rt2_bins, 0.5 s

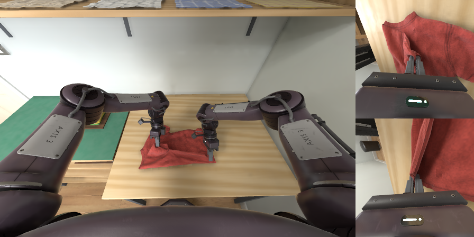R 390 -184 830, -58 -8 -81, 80 10 -58, 3. L 468 115 856, -39 3 -92, 91 -13 -39, 5. Base. Head 0 50. Camera 135 0 1488, 64 0 -77, 0 -100 0

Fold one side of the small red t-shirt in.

0 128 128 128 128 128 128 254 109 114 159 126 112 128 240 128 128 128 128 128
